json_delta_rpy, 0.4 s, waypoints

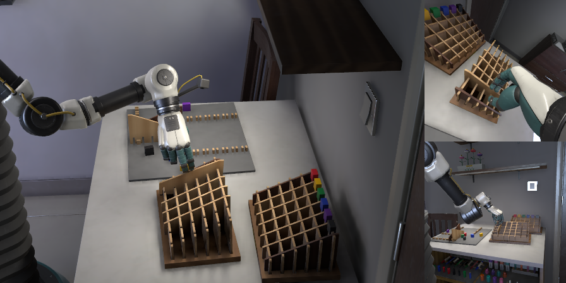R 425 -559 131, 17 -5 -98, -50 -87 -5, 15, tips 15 31 124, 24 62 125, 7 62 125, -10 41 66, -21 39 59. Base. Camera -382 -1709 1067, 52 67 -53, 79 -62 -1

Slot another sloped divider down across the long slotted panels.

{"arm": {"position": {"x": -0.7, "y": 0.6, "z": -36.8}, "rotation": {"roll": 0.1, "pitch": 0.1, "yaw": 0.0}, "grip": 0.17, "thumb": {"thumb_x": 0.6, "thumb_y": -0.8, "thumb_z": 0.1}, "index": {"index_x": 0.6, "index_y": 1.9, "index_z": 0.3}, "middle": {"middle_x": 0.0, "middle_y": 0.1, "middle_z": 0.0}, "ring": {"ring_x": 0.0, "ring_y": 0.1, "ring_z": -0.4}, "little": {"little_x": 0.3, "little_y": -0.1, "little_z": 0.0}}, "base": {"forward": 0.1, "left": 0.1, "turn_left": 0.0}}
